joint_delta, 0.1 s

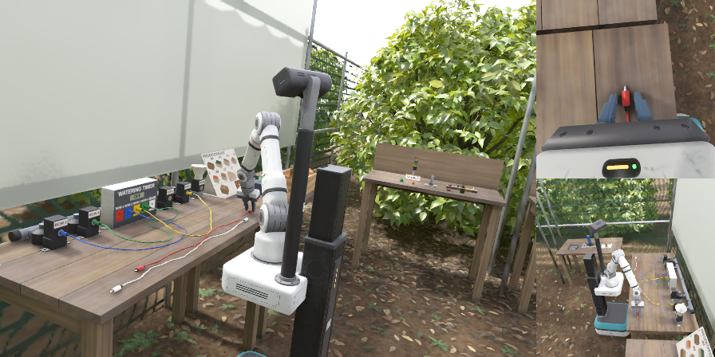R joints 45 27 115 -43 25 78, 400 -432 24, 2 -43 -90, -100 -7 1, 30. Torso joints 437. Base. Camera -535 1355 620, 42 -88 -21, -89 -45 11

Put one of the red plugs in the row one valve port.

R500511502480490522500 B500500500
